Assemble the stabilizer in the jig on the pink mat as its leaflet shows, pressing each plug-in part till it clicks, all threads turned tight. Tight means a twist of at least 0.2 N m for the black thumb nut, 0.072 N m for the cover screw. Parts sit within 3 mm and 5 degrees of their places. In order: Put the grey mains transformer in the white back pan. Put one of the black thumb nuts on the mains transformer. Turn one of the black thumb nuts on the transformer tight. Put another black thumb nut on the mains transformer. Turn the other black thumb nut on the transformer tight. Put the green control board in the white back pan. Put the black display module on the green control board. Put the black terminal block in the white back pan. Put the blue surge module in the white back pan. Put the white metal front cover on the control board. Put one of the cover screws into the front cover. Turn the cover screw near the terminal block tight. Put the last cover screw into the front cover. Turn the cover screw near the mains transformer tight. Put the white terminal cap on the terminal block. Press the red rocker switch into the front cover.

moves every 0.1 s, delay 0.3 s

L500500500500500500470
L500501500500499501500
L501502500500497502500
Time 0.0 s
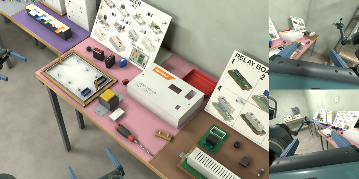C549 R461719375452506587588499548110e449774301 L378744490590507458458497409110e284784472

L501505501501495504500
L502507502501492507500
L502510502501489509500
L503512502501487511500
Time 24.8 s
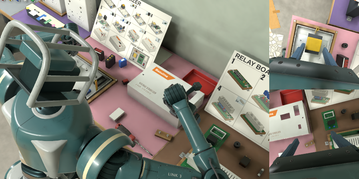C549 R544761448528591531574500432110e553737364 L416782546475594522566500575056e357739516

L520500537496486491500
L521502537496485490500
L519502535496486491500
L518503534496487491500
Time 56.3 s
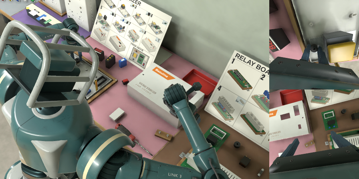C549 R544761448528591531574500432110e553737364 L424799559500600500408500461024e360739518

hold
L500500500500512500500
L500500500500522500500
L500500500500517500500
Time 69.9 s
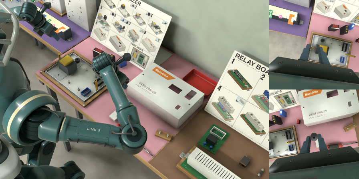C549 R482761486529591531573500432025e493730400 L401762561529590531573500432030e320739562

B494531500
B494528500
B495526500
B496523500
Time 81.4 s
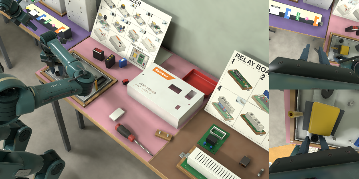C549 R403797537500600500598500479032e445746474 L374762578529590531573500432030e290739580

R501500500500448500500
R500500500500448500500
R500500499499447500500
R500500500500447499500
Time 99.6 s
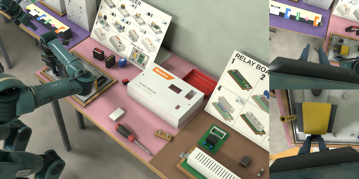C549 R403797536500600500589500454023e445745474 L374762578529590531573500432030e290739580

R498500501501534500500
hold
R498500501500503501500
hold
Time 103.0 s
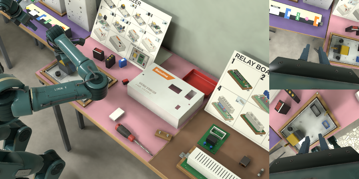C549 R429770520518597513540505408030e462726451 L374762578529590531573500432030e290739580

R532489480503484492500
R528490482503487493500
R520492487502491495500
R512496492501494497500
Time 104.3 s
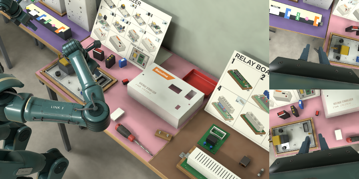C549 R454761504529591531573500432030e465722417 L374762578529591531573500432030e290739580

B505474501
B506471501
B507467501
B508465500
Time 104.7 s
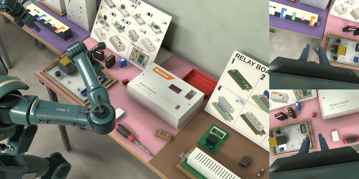C549 R460761500529591531573500432030e470722413 L379762575529590531573500432030e296739577

B508464500
B508463500
B508464501
B508465501
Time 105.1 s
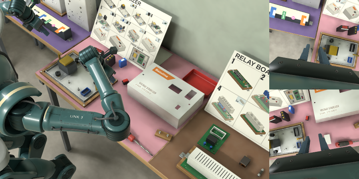C549 R472761493529591531573500432030e482722407 L391762568529590531574500432030e308739569

B508467501
B507471500
B506474500
B504479500
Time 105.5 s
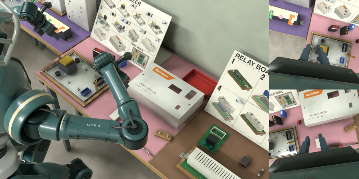C549 R486761486529591531574500432030e496722399 L405762560529590531574500432030e321739561

B503484500
B502489500
hold
hold
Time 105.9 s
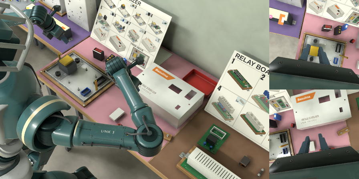C549 R496761480529591531574500432030e507722393 L415762554529591531574500433030e331739555

hold
hold
hold
R505501497500500500530
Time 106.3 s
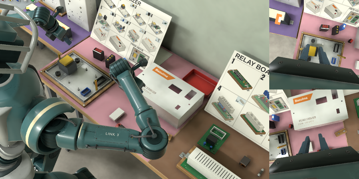C549 R498761478529591531574500432030e509722391 L417762552529591531574500433030e334739554

R512503493
R522505487
R530507483
R536508479501499500500
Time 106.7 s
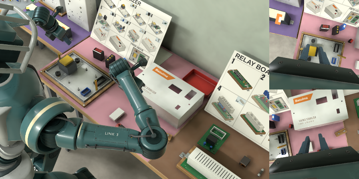C549 R499761478529591531574500432031e509722391 L417762553529590531574500432030e334739554

R541509476
R545510473
R547510473500499499500
R547511472
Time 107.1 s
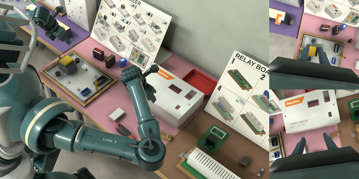C549 R511764471528590532574500433060e506723380 L417762553529591531574500432030e334739554

R547510473
R546510473
R544510474500499499500
R543510475
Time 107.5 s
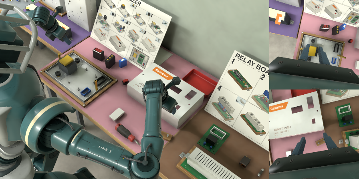C549 R531768459528590533575500434060e501723367 L417762553529590531574500432030e334739554

R543509475
R543511475501500499500
R541513476
R533515480
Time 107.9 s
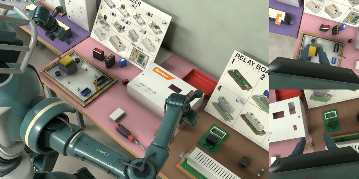C549 R548772449528590533576500434060e499723363 L417762553529590531574500432030e334739554

R523515487
R513513493e503499504
R505510497
hold
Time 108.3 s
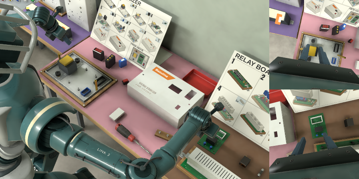C549 R567778438529589534576501435060e500724365 L417762553529590531574500432030e334739554

R500502500500499500500
hold
hold
hold
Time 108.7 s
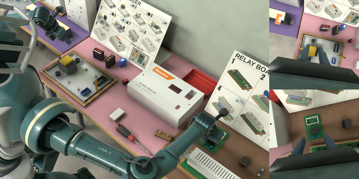C549 R571782436529589534576500435060e500724366 L417762553529590531574500432030e334740554

hold
R500503501
R502506502
R504511503
R505515505
R506517506500501500500
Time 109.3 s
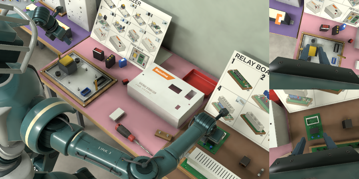C549 R571783436529589535576500435060e501724366 L417762553529590531574500432030e334740554

R506518506
R506518506
R505516507
R505513505500500500500
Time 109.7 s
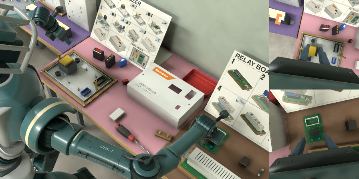C549 R573789438529589534576501435060e502726370 L417762553529590531574500432030e334740554

R504511504
R502507503
R501505502
hold
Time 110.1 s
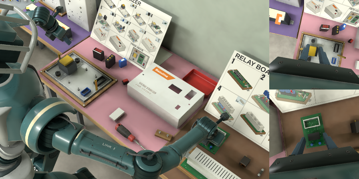C549 R575796441529589534576501435060e504729374 L417762553529591531574500433030e334740554

hold
hold
R500500500500500500460
R500500500500500500460
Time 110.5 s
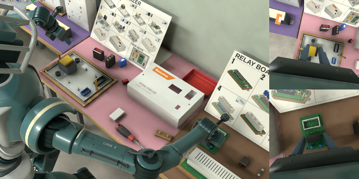C549 R576798442529589534576501435060e504730376 L417762553529590531574500433030e334740554

R500500500500500500460
R500500500500500500460
R500500500500500500460
hold
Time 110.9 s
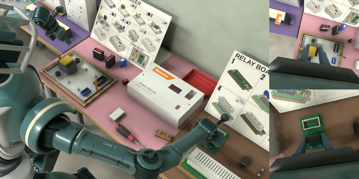C549 R576798442529589534576501435047e504730376 L417762553529591531574500433030e334740554

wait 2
R500494500
R500488500
R501477500
R500468500
R498463501
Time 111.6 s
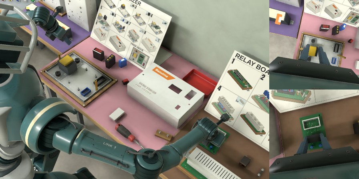C549 R576797442529590534576501435039e504730376 L417762553529591531574500433030e334740554

R494465503
R486471509
R476479515
R464488521
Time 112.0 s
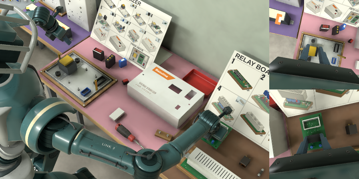C549 R575785442529589534576501435039e504726373 L417762553529591531574500433030e334740554

R456495525
R454498527
R454499527500501501500
R453500527
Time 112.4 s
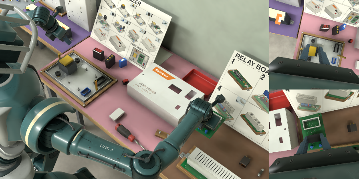C549 R565775448529589534576500435039e503724370 L417762553529591531574500433030e334740554

R451500528
R450500528e505500511
R451500528501500500500e507498518
R451500529e508500523
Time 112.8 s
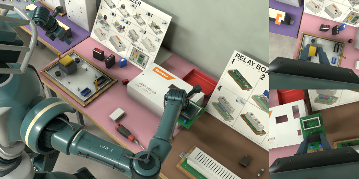C549 R546775459529590533575500434039e503724371 L417762553529591531574500433030e334740554

R451500528e508506527
R451500528e508507532
R451500528e508504536
R453500527
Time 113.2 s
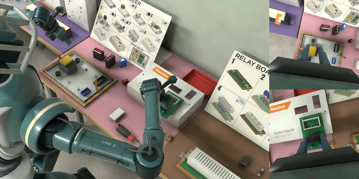C549 R525775472530589534575500434039e506724378 L417762553529591531574500433030e334740554

R454499527
R454499527500501500500
R452500528
R451500528
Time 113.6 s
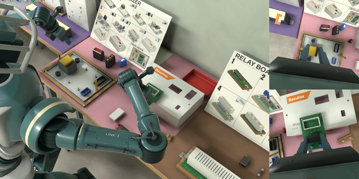C549 R504775484530589534575500433039e509727393 L417762553529591531574500433030e334740554

R452500528e491502553
R453500527e487502552
R455499526e483503550
R454499526e478503550
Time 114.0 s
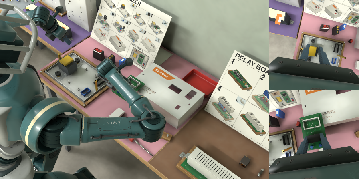C549 R483775495530589533574500433039e508730414 L417762553529591531574500433030e334739554

R453499528e473500551
R451500528501501500500
R452500528
R453501527
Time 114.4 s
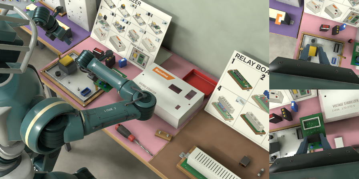C549 R463775507530590533574500433039e501731437 L417762553529591531574500433030e334739554

R455503526
R464510521
R474517515
R486522508
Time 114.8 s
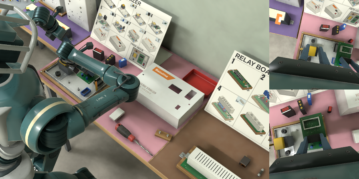C549 R442775519530589533573500432039e486731457 L417762553529591531574500433030e334739554

R493523503
R498520501
R500513500
R500506500
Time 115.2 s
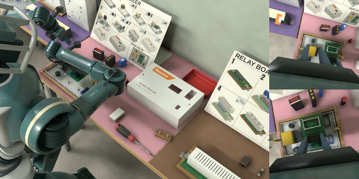C549 R431782526530589533573500432039e476735465 L417762553529591531574500433030e334739554

R500502500
R500500500
hold
hold
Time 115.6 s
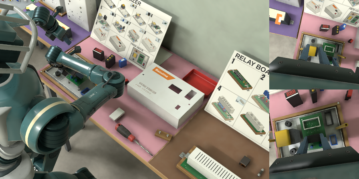C549 R430788526530589533573501432039e475738465 L417762553529591531574500433030e334739554

R500503499
R499507498499501500500
R499508499
R500506500
R500505500
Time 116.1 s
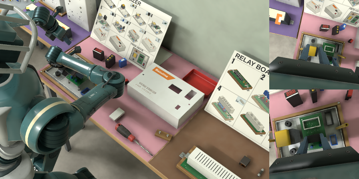C549 R430788526530589533573501432039e475738465 L417762553529591531574500433030e334739554

R500505500
R500505500
R500504500
R500504500
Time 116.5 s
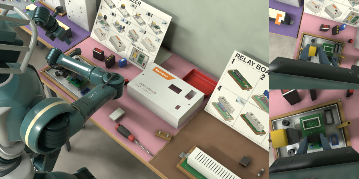C549 R430791526530590532573500431039e475739465 L417762553529591531574500433030e334739554

R500504500
hold
hold
hold
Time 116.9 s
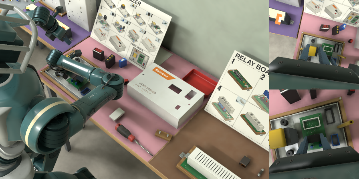C549 R430793526530590532573500431039e474740464 L417762553529591531574500433030e334739554

R500502500
R501504500499500501500
R501507500498500502500
R501509500498500502500
R501511500497500502500
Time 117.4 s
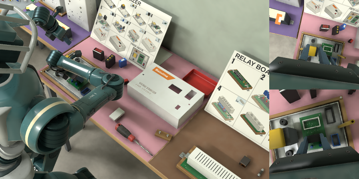C549 R430794526530590532573500431039e474741464 L417762553529590531574500433030e334739554

R501513500
R501512501498500502500
hold
hold
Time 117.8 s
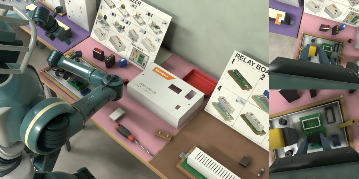C549 R430795526529590531573500431039e474741464 L417761552529590531574500432030e334739554

R501506500499500501500
R501500500500500500500
R501499500
R501498500
hold
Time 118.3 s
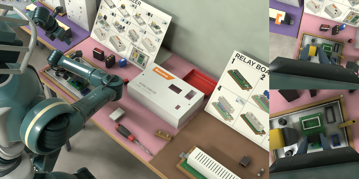C549 R430795526529591531573500431039e474741464 L417761552529590531574500432030e334740554

hold
hold
R501499500500500500512
hold
hold
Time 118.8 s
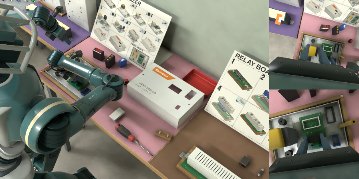C549 R430795526529591531573500431039e474741464 L417761553529590531574500433030e334739554

hold
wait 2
R499498499 L505503502500499500540
R498494498 L512507504500498500500
R496488497 L523512508499497501500
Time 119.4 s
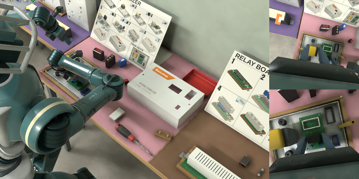C549 R430795526529591531572500431051e474741464 L417762553529590531574500432030e334739554

R495482495 L532517511499496501500
R496474494 L541522514499495501500
R498469492 L546525516499494500500
R505470489 L542524514500494500500
